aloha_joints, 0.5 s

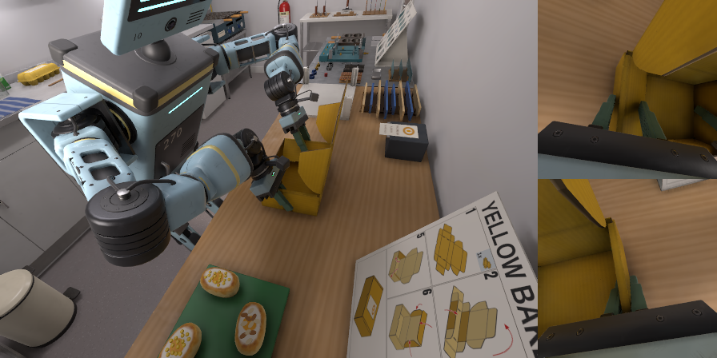R joints 121 35 -104 124 50 -81 95, 501 -120 26, 55 -1 -84, 1 -100 2, 11. L joints 128 42 -104 126 61 -65 90, 496 109 63, 48 -22 -85, -10 -97 20, 40. Torso joints 381. Base. Camera 645 -554 533, -31 68 -67, 94 33 -9
[2.226, 0.728, -1.818, 2.195, 1.064, -1.128, 1.572, 0.37, 2.104, 0.605, -1.815, 2.166, 0.877, -1.414, 1.660, 0.10, 0.381, 0.000, 0.000, 0.000]

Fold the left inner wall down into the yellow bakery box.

[2.194, 0.596, -1.889, 2.165, 0.908, -1.332, 1.726, 0.22, 2.081, 0.593, -1.841, 2.156, 0.814, -1.413, 1.684, 0.10, 0.381, 0.000, 0.000, 0.000]
